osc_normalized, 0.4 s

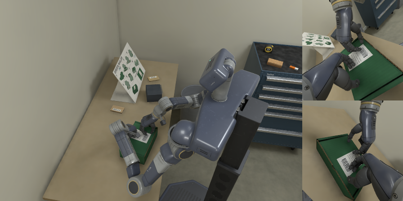R 381 8 93, -7 -6 -100, 78 62 -9, 19, tips 15 30 124, 24 63 125, 7 64 125, -10 40 66, -21 39 60. L 437 112 95, 0 3 -100, -17 98 3, 45, tips 15 -17 124, 23 -77 125, 6 -76 125, -9 -40 66, -21 -39 60. Base. Camera -141 816 1241, 39 -62 -68, -83 -55 2

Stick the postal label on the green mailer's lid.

[0.000, 0.002, 0.000, 0.000, 0.000, 0.000, 0.61, 0.000, 0.000, 0.000, 0.000, 0.000, 0.000, 0.000, 0.000, 0.000, 0.000, 0.000, 0.000, 0.000, 0.000, 0.000, -0.025, 0.068, 0.082, 0.002, -0.006, -0.002, 0.08, 0.000, 0.000, 0.000, 0.000, 0.000, 0.000, -0.001, -0.014, -0.004, 0.000, 0.000, 0.000, 0.000, 0.000, 0.000, 0.000, 0.000, 0.000]
